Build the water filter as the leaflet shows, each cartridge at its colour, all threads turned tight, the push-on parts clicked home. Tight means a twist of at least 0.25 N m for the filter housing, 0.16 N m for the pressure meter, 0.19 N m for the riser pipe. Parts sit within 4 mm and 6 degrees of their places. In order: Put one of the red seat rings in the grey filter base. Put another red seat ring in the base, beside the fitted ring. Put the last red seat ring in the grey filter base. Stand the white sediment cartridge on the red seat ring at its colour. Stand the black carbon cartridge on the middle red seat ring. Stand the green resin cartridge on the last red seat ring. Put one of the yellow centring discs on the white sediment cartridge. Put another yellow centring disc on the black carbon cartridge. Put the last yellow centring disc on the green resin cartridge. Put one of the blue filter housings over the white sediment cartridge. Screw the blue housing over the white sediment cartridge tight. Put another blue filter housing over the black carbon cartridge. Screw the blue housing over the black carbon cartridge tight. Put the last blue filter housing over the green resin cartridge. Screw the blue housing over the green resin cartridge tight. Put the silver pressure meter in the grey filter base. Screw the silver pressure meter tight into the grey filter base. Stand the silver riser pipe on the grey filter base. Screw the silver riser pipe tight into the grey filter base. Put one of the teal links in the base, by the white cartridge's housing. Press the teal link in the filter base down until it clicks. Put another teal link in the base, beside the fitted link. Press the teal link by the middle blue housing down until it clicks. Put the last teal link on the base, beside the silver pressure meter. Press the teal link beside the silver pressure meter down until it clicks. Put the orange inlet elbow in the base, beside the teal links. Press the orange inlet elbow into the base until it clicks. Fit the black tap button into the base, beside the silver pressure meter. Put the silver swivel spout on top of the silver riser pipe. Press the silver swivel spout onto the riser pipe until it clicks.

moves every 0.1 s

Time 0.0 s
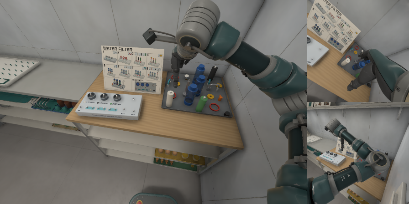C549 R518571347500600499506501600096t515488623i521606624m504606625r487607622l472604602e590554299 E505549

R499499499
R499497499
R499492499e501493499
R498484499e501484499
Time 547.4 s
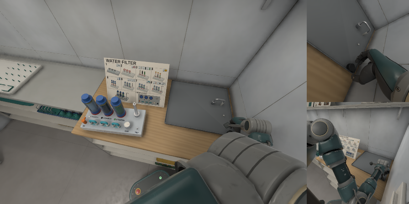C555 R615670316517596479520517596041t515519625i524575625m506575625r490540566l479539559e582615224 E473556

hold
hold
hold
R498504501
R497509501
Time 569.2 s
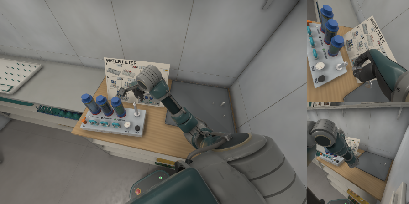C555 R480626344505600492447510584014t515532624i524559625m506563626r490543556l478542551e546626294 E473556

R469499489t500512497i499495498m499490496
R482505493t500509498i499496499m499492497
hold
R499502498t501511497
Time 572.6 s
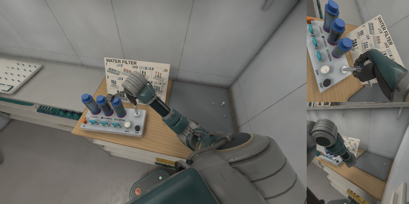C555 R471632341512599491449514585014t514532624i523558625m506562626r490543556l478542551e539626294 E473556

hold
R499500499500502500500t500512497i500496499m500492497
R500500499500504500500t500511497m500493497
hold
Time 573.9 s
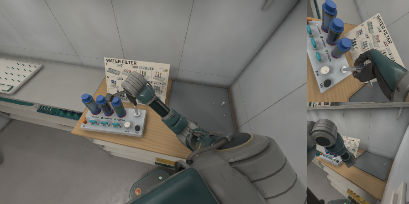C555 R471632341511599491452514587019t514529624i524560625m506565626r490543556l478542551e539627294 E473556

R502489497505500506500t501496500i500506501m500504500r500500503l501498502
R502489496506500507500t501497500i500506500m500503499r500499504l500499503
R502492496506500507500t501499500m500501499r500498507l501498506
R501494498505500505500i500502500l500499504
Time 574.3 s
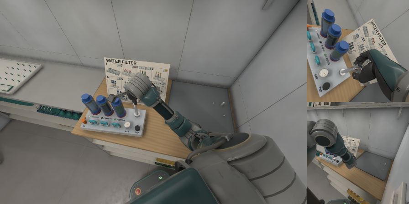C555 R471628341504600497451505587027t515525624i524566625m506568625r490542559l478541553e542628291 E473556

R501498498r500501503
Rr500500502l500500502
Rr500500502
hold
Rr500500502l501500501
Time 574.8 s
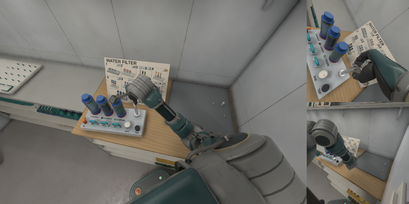C555 R472627341500600500451500587027t515526624i524568625m506568625r490541565l479540559e543628290 E473556

Rr500499501
hold
Rl500499501
hold
R499500499l500500501
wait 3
Rt500505500i500495500m500496500
hold
R500500499t500505500i500495500m500496500
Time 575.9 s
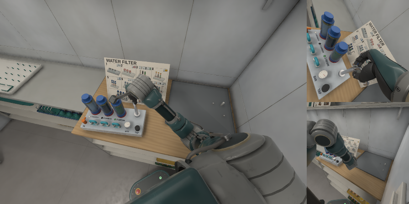C555 R472627341501600500451500587021t515529624i524564625m506565625r490540566l478539560e543628290 E473556

Rt500505500i500495500m500496500
Rt500504500m500496500
Rt500503500m500496500
R499501499t500505498i499497499m500498499l500500499
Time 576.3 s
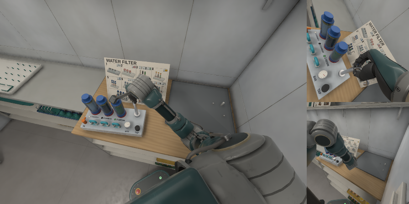C555 R472627341500600500451500587012t515534624i524559625m506561625r490540566l478539560e543628290 E473556

R499503499t500501500i500499500m500499500l501500500
R499505498m500499500
R500505498
R500507498
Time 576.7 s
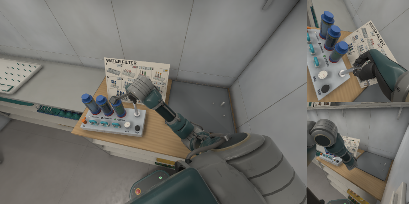C555 R472628341500600500451500587008t515535624i524558625m506559624r490540566l479539560e544628290 E473556

R500509498m501500502
R500510498499500500500
R500512497m501502503
R500515497
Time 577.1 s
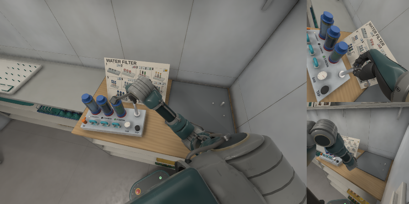C555 R471629342499600501451498587009t515534625i524558625m506557623r490540566l479539560e544629289 E473556

R500517496m500504504
R501518496
R499500500500500500500m500505505
hold
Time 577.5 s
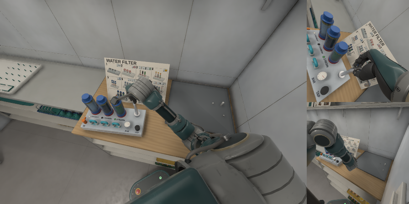C555 R471629342499600502451498587009t515534625i524558625m506557624r490540566l479539560e544629290 E473556

Rt500502500m500505505
Rt500503499m501500500
Rm500498498
Rm500497497
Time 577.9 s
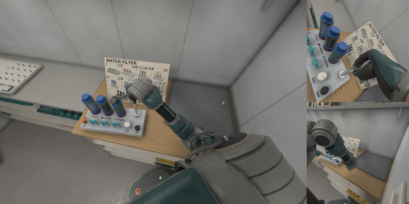C555 R471629342499600502451498587011t515534625i524558625m507561628r490540566l479539560e544629289 E473556

R499500499
R499497499
R500494499
R500491499t500503499
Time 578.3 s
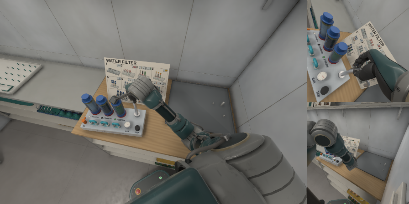C555 R471628342499600502452498587010t515534624i524558625m506559625r490540566l479539560e544628289 E473556

R500491499
R499494499
R499497499
hold
Rt500504499
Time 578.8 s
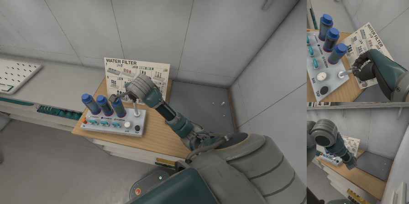C555 R471626342499600502452498587010t515534624i524558625m506559625r490540566l479539560e543628290 E473556

Rt499502500i500502500m500502500
Rt499496500i500508500m500508500
Rt499489500i500513500m500513500
Rt500481499i500517500m500516500
Rt500479499i500518500m500517500
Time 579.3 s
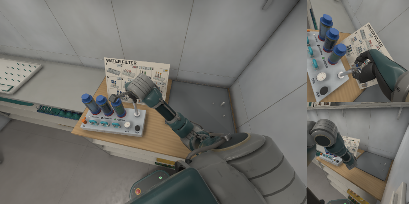C555 R471626342499600502452498587026t514527625i524568625m507569625r490540566l479539560e543628291 E473556

R500497498t501481500i500518500m500518500
R500492498t500483500i500517500m500518500
R499487499
R499485499
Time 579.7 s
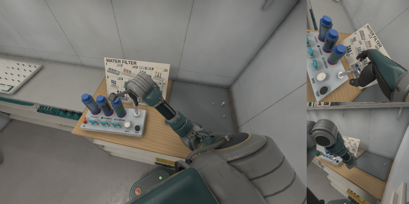C555 R471623342499600502452498587076t515502624i524592626m507593625r490540566l479539560e542627292 E473556

R499484498
R500481498
R500474498
R499466499499500499500
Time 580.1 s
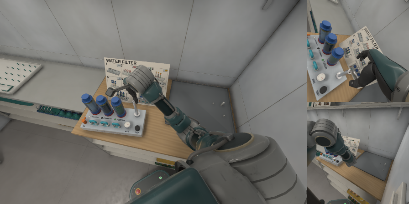C555 R471615342499600502451498587080t514499624i524594626m507595625r490540566l479539560e538625296 E473556

R498459499e483479532
R498454499e509458554
R499452499e532437567
R502453500e535427563
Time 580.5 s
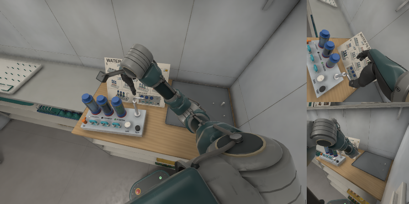C555 R471598342500600502451498587080t515499624i524594626m507595625r490540566l479539560e540610316 E473556

R502460499498501500500e523439543
R500473497e512460524
R498490497e510480510
R498509498e517493501
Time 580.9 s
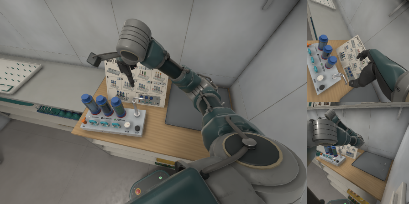C555 R471587341500600500452500588080t515499624i524594626m507595625r490540566l479539560e546592328 E473556

R500520499e523497497
R501524499e524498496
R500518499e519496498
R499510498
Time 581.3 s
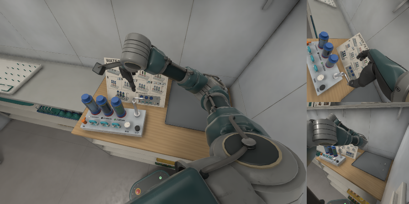C556 R471595342500600500452500588080t515499624i524594626m507595625r490540566l479539560e553590327 E473556

hold
R499500498
hold
hold
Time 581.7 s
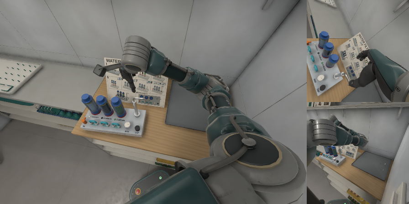C556 R471596342500600500452500588080t515499624i524594626m507595625r490540566l479539560e554590327 E473556

hold
hold
hold
hold
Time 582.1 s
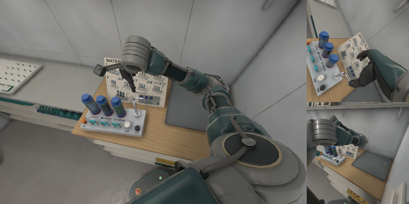C556 R471596342500600500452500588080t515499624i524594626m507595625r490540566l479539560e554590327 E473556

hold
hold
hold
hold
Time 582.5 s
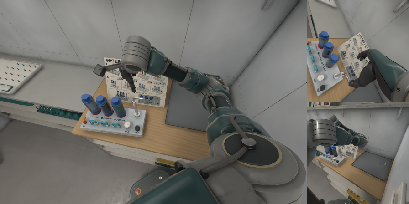C556 R471596342500600500452500588080t515499624i524594626m507595625r490540566l479539560e554590327 E473556

done
